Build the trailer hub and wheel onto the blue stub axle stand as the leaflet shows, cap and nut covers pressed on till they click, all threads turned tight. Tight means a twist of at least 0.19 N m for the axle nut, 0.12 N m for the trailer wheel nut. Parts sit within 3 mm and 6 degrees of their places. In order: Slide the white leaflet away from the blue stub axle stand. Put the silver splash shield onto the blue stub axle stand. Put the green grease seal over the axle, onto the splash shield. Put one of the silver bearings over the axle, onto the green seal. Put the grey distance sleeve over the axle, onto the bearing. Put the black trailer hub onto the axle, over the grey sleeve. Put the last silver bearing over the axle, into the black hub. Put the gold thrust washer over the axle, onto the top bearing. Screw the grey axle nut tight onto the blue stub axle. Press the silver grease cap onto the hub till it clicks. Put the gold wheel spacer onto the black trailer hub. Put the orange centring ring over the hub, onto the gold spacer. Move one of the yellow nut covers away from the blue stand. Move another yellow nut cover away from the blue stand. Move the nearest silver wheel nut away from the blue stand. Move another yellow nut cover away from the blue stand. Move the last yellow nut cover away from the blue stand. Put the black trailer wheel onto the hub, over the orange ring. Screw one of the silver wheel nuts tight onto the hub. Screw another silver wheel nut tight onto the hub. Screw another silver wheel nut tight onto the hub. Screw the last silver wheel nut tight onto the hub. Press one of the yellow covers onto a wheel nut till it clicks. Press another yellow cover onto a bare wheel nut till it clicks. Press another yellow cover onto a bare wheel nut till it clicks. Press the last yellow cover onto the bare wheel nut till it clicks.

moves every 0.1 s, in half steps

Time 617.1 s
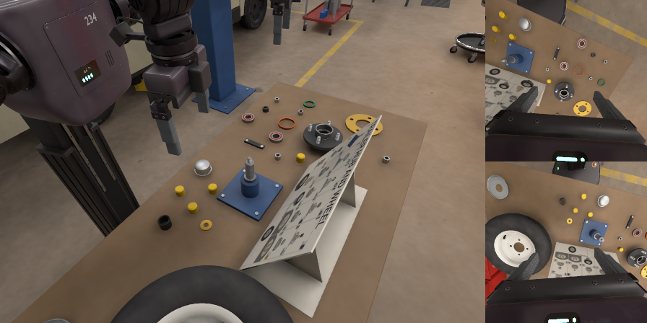C545 R476577341500600500530500595110e408500308 L527576444500600500530500595110e463505484

R498498499 L496498500
R498494499 L497492501
R496480500e505482502 L498480499e505484494
R496468500e506466501 L496468498e505468494
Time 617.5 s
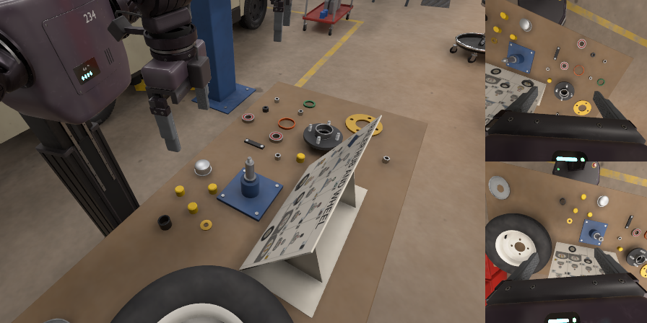C545 R476574341500600500530500595110e408498309 L527573444500600500530500595110e463503484

R496466500e506464501 L496464500e504464495
R496476500e506476501 L496474500e504476495
R498488499
hold
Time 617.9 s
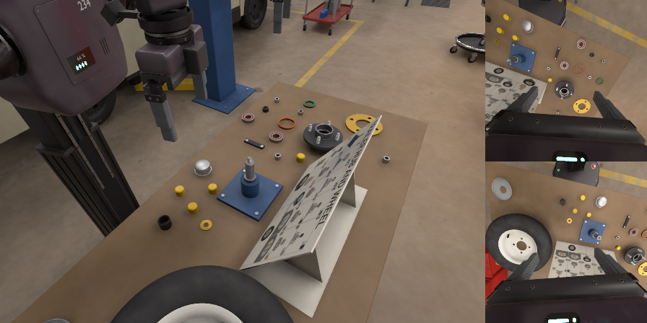C545 R476570341500600500530500595110e408492308 L527569444500600500530500595110e463497484

hold
L497498501
hold
L497498503501502498500
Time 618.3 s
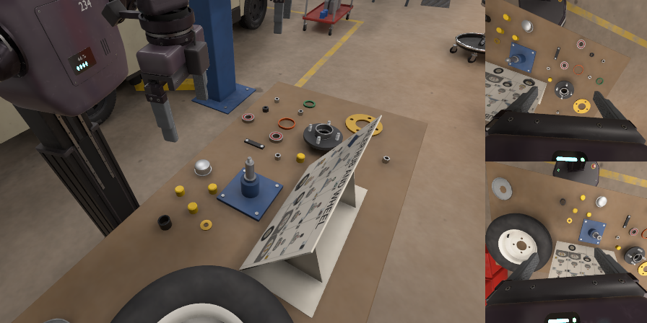C545 R476570341500600500530500595110e408493308 L527569444500600500530500595110e463498484

L495498511501508498500
L493502521501514498500e489492506
L491506535502522496500e480488515
L485510548502532495500
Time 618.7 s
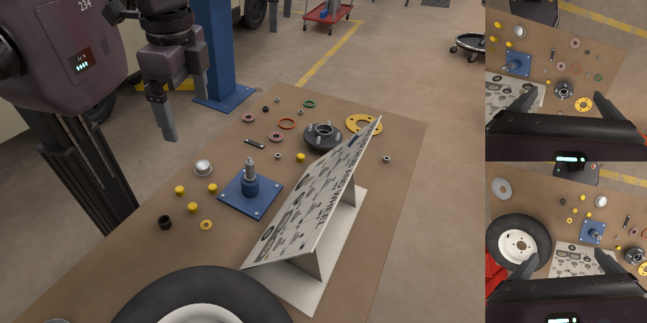C545 R476570341500600500530500595110e408492308 L526570450502600501543498590110e460496487

L475516555502542495500
L467522558500548496500e463504549
L460528554496548498500e457504551
L453534547494548499500e461516557
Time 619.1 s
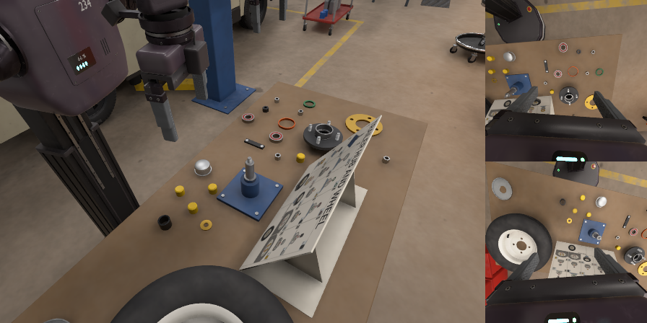C545 R476570341500600500530500595110e408493308 L519576462505600498572498570110e451497499

L446540533491548500500e464528561
L440544521489550500500e458528554
L432546509485550500500e455530552
L425546495480548500500
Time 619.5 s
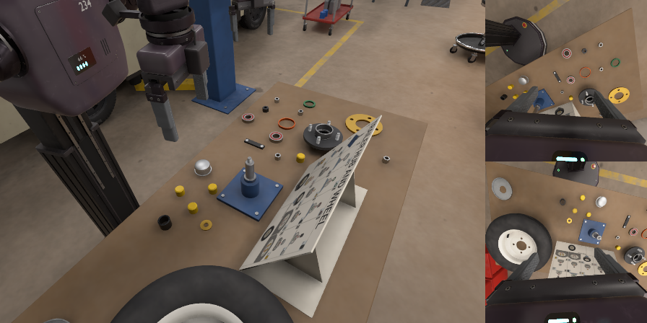C545 R476570341500600500530500595110e408493308 L506587466502599486593503538110e441504513

L422544483477548498500
L422542474475548497500
L427538467474542495500e461570548
L435536464473536492500e456554535
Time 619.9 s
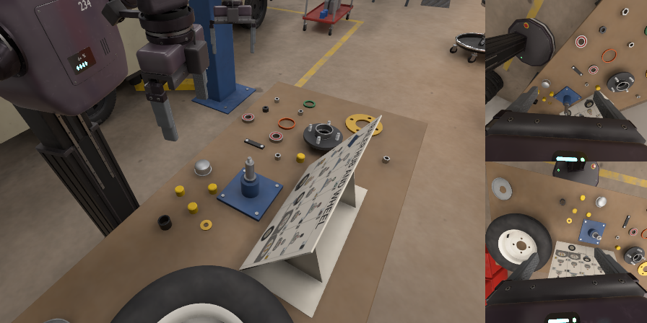C545 R476570341500600500530500595110e408493309 L490596460498594467600503504110e431520526

L448532465474530490500
L459532469476522489500
L469532471480518491500
L476534470484516491500e495516506
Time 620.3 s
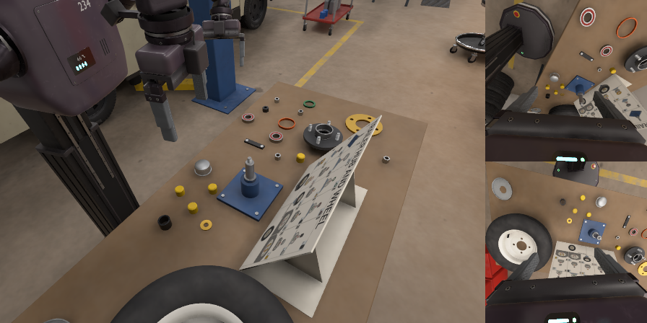C545 R476570341500600500530500595110e408493308 L482603453498588452599495486110e423523529

L477536463486518492500e509524509
L475536458489522491500
L471536452493526492500
L468534448495532491500
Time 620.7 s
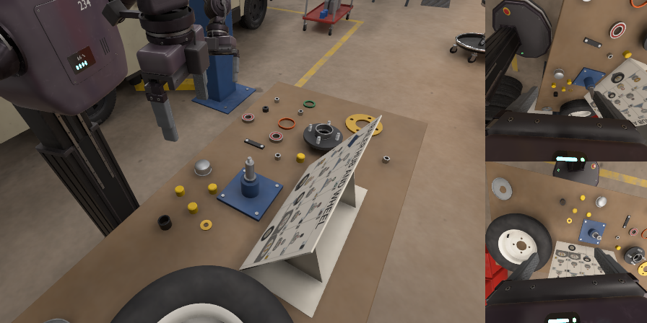C545 R476570341500600500530500595110e408492308 L478611445495584446595488472110e427529530

L466532445499536488500
L463528446499540487500
L462526452504544486500
L462526459507548484500
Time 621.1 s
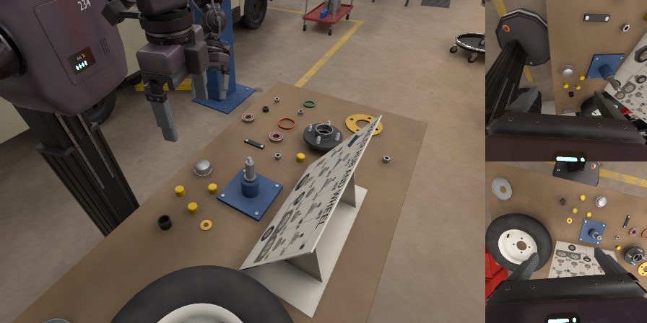C545 R476570341500600500530500595110e408492308 L470618432485586450578479441110e438544529

L464526464511552481500
L468524474514552480500e567602453
L477518487516550479500e563562452
L482516496516548479500e559526456
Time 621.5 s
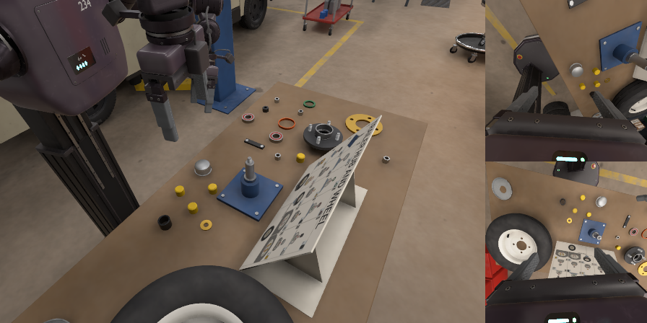C545 R477570341500600500530500595110e408492308 L464624428482592466545477414110e452564521

L488514501517544481500e559492461
L495512511517538481500e552466467
L500508515517536481500e545456472
L502508516517536481500e544450470
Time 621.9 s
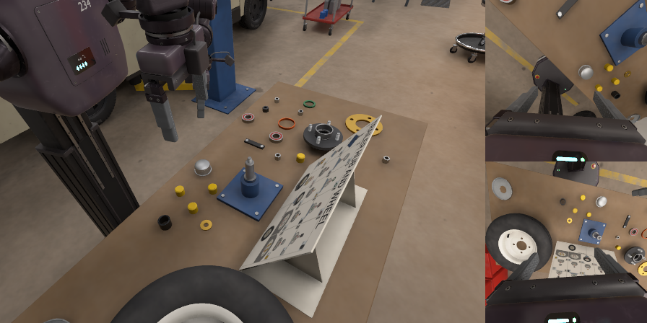C545 R476570341500600500530500595110e408493309 L463626430488598483514485402110e463559514

L510506522520538480500e546444461
L516502527522536479500e541440463
L515500524518528484500e528450471
L510500518513518491500e519468482
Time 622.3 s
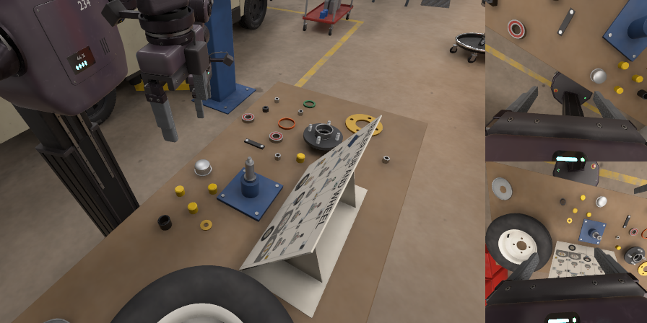C545 R476570341500600500530500595110e408492308 L467627435498600498489498401110e471547508

L503498508507508494500e511486490
L499498502
L497498501500500500500
hold
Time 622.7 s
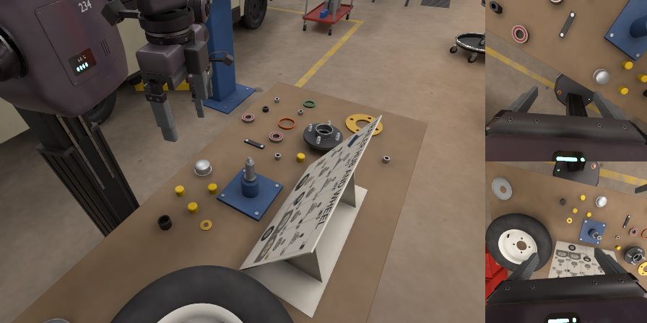C545 R476570341500600500530500595110e408493309 L467627436500600500487500401110e472545506

hold
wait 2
L496498498
L495498498
hold
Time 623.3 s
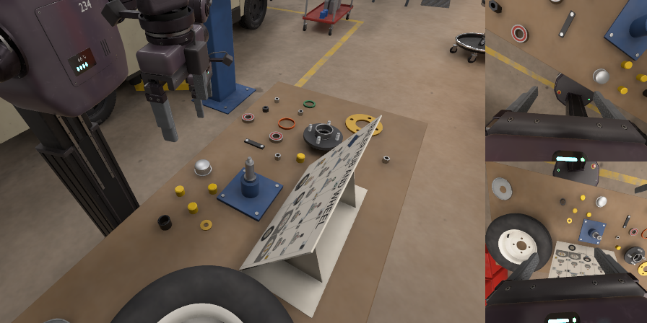C545 R476570341500600500530500595110e408493309 L467627435500600500487500401110e472545506

hold
hold
B503500500
B510501499
B519502498
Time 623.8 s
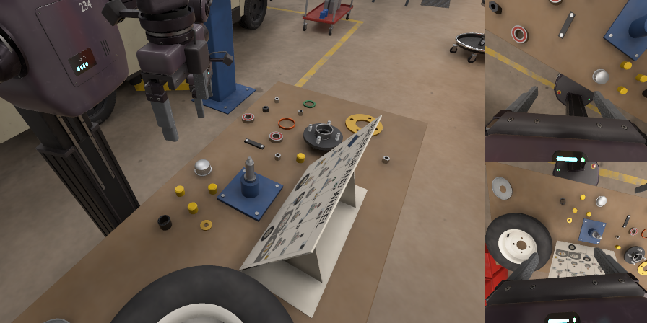C545 R477570340500600500530500595110e409493308 L468627435500600500487500401110e474545506

B527503498
B534504498
L502500501 B540505497
B545505496
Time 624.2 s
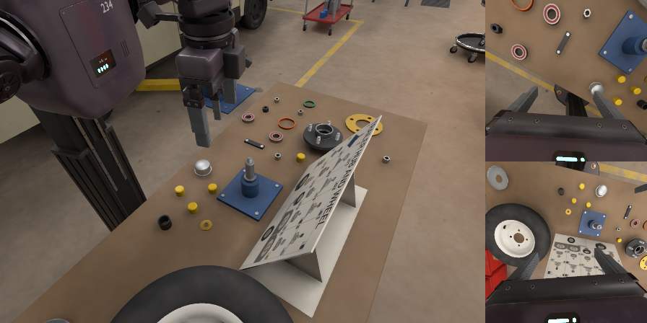C545 R492570337500600500531500595110e423493306 L483627432500600500486500401110e488545502

B547505496
B548505497
B547505497
B544505497
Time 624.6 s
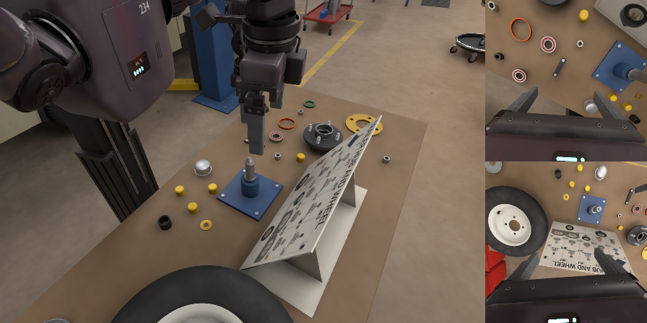C545 R512570331500600500532500595110e442493301 L504627426500600500485500401110e510545497

B540505497
B534504497
B528503498
B520502498
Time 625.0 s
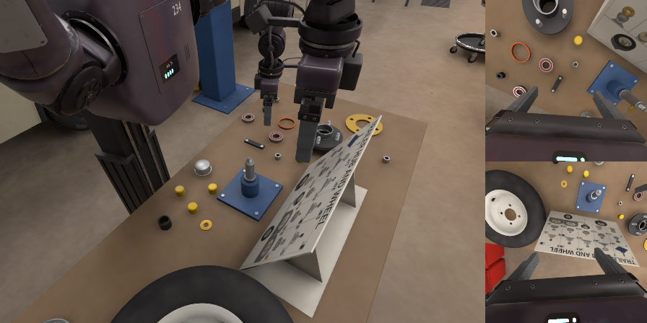C545 R527570328499600500532500595110e456493297 L520627423500600500484500401110e526545493

B511501499
hold
hold
hold
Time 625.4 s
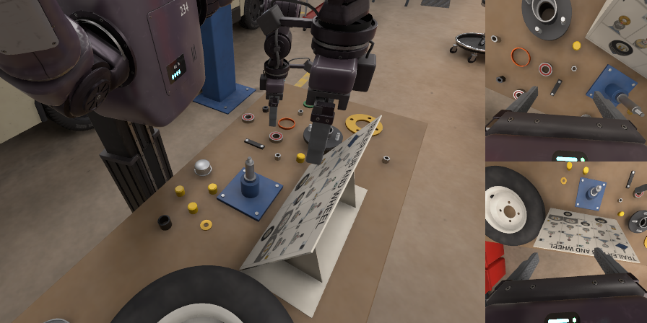C545 R528570327500600500533500595110e459493296 L522627422500600500484500401110e529545493

hold
hold
R523502504513482501460
R543502511526460501460
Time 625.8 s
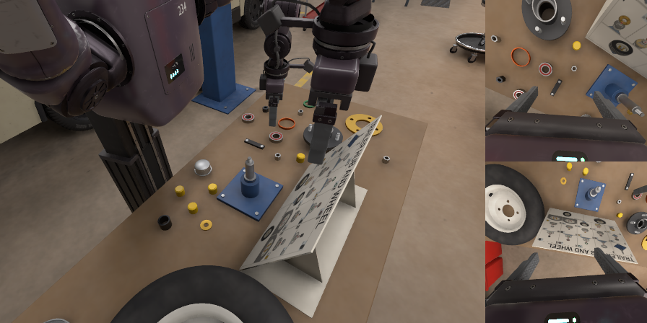C545 R531570327499600504527497596110e460494297 L522627422500600500484500401110e529545492

R564520514539438496460
R578542517549424489460
R578562517555418481460
R568572515556420473460
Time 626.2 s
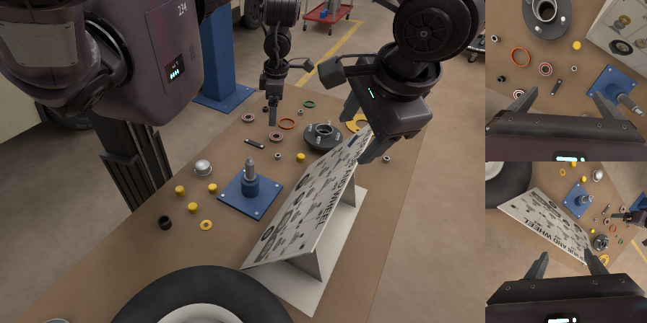C545 R547579331495593536474464590070e472503294 L522627422500600500484500401110e529545492

R549578513557428466460
R530578511551438464500
R510564507535460472500
R500546504518482484500
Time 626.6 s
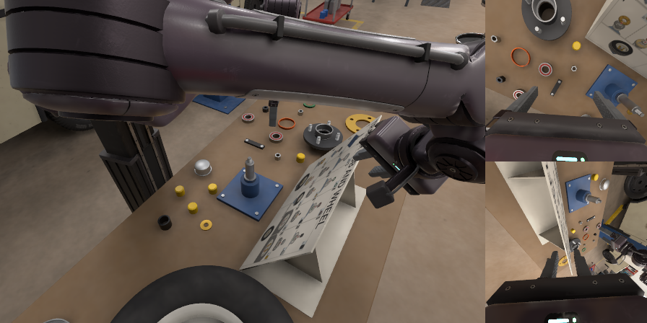C545 R555595333491577564431449551030e480519289 L522627422500600500484500401110e529545492

R496522505
hold
hold
R498498499500500500500
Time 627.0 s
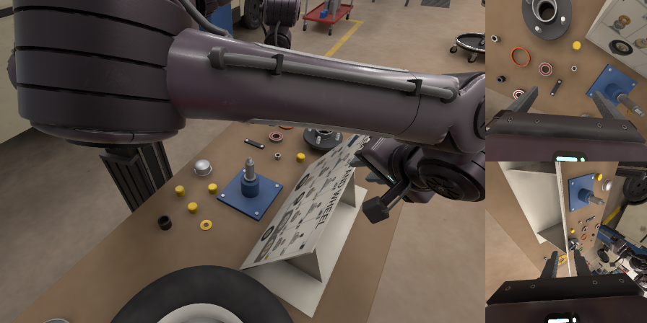C545 R555598334491575566428450548030e480522288 L522627422500600500484500401110e529545492

R498500499
R497502503
R496512514
R495526526
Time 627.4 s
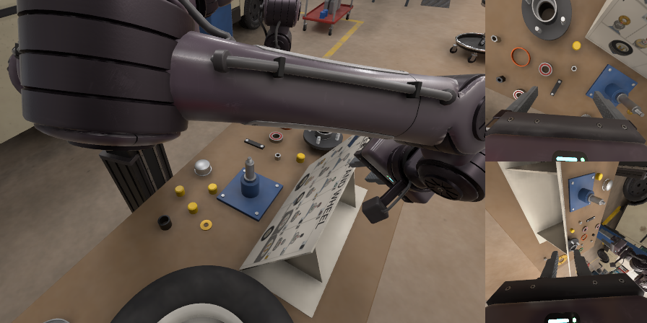C545 R555599335491575566428450548030e480522288 L522627422500600500484500401110e529545492

R492534532
R491536533
R495532531
R495528526
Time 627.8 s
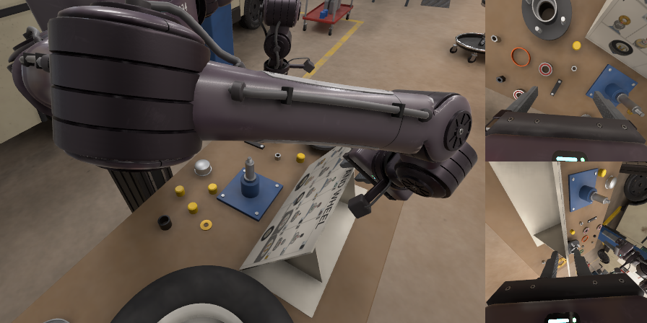C545 R554607342491575566428449548030e482527287 L522627422500600500484500401110e529545492

R495516515
hold
hold
R496498498500500500470
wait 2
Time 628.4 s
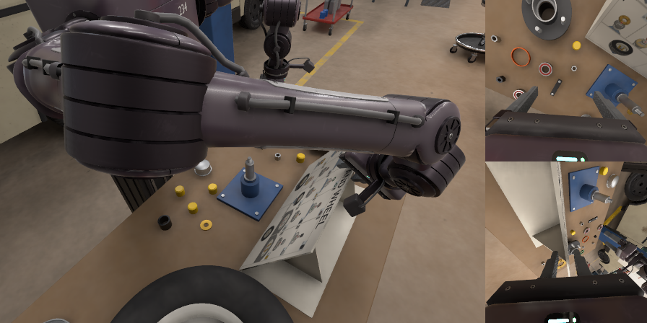C545 R554609344491575566428449548030e483528287 L522627422500600500484500401110e529545492

hold
hold
hold
hold
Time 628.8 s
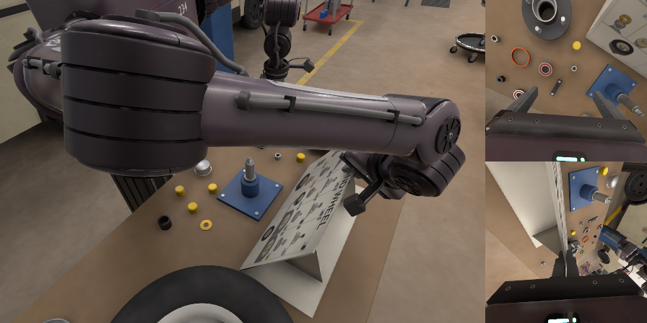C545 R554609344491575566428450548003e483528287 L522627422500600500484500401110e529545492

hold
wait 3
R504494495
R511490490
R519490487
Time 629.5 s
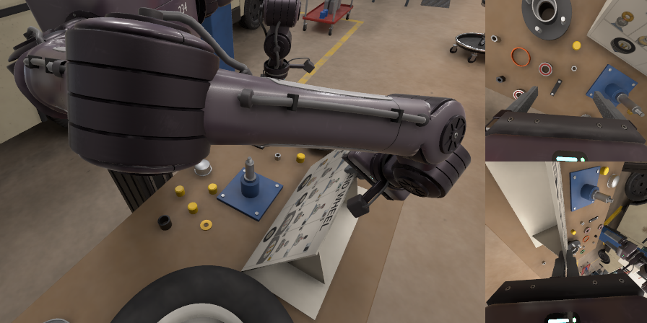C545 R555608343491575566428450548003e483528288 L522627422500600500484500401110e529545492

R521494483
R522494481
R521496483
R517502488
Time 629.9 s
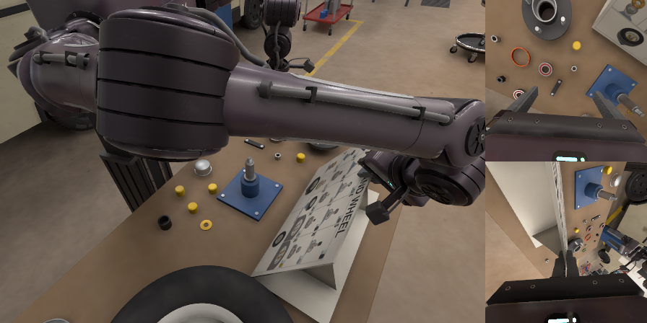C545 R561608339491575566428450548003e487528292 L522627422500600500484500401110e529545492

R510506492
hold
R496500498500500500527
hold
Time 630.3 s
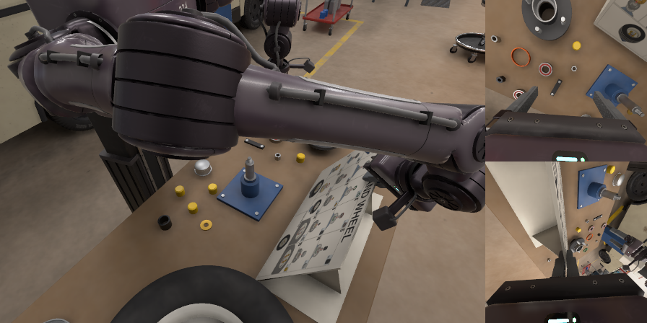C545 R563609338491575565428450548003e488529293 L522627422500600500484500401110e529545492

hold
hold
hold
hold
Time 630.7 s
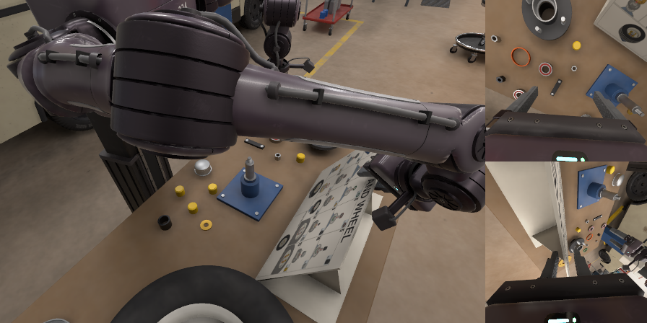C545 R562609338491575566428450548030e488529293 L522627422500600500484500401110e529545492

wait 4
R496498500
R494498499
hold
hold
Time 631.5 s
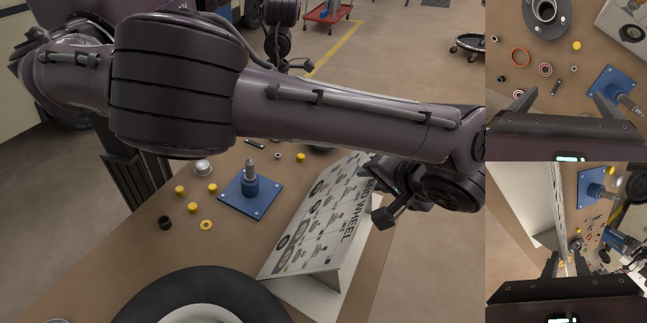C545 R562609338491575566428450548030e488529293 L522627422500600500484500401110e529545492

hold
R499484488
R500470476
R502458466
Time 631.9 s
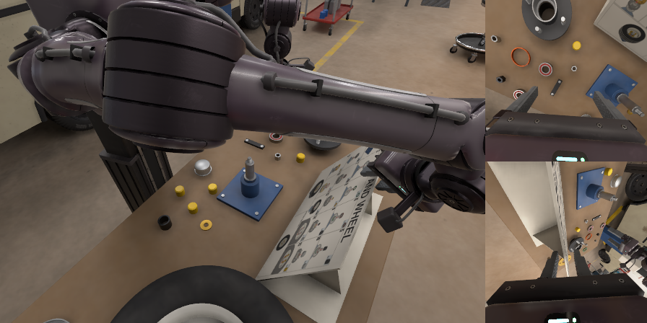C545 R562605334491575566428450548030e487527293 L522627422500600500484500401110e529545492

R502456461
R501462468
R499474478
R499486488
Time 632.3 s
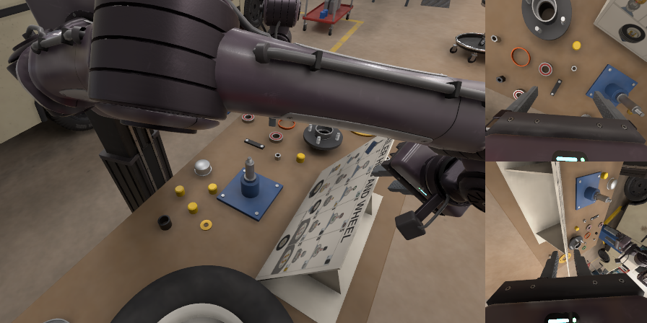C545 R563598328491575566428450548030e487524293 L522627422500600500484500401110e529545492

hold
hold
hold
hold
R497482497498500499500
